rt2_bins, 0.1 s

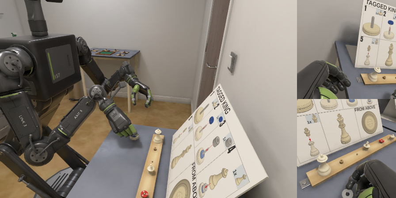R 461 -97 37, 45 32 -84, 59 -81 0, 8, tips 18 30 107, 18 62 108, 7 44 67, -10 42 59, -22 41 54. L 448 59 96, 7 -78 -62, -100 -9 0, 42, tips 15 -19 124, 21 -75 125, 4 -75 125, -12 -76 122, -28 -78 109. Base. Camera 627 -681 481, -17 89 -43, 98 20 2

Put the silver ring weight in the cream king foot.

0 127 130 126 128 128 128 243 128 128 128 128 128 128 128 128 128 128 128 128 128 128 128 128 128 128 128 128 128 144 128 128 128 128 128 128 128 128 128 128 128 128 128 128 128 128 128 128
